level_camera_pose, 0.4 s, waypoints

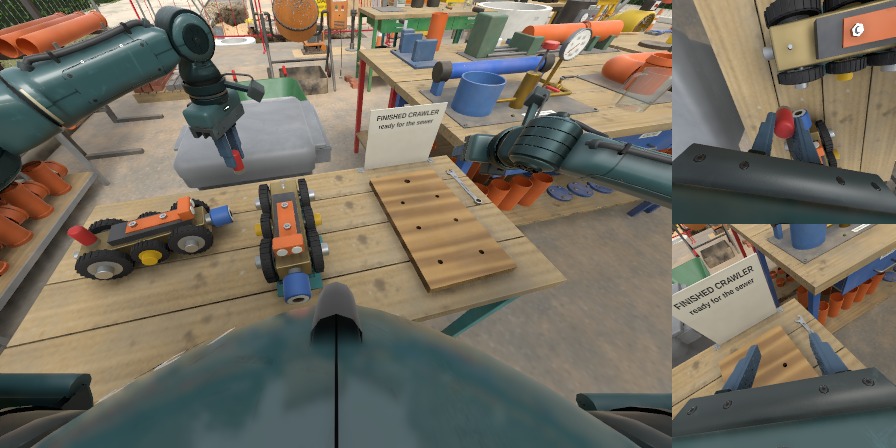R 318 289 454, 14 58 81, 99 0 -17, 68. L -224 283 430, 0 100 0, -19 0 -98, 24. Base. Head 0 50. Camera 1294, 0 77 64, 100 0 0
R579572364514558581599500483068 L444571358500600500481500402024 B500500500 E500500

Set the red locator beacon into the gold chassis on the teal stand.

L457571354501600500517500401018
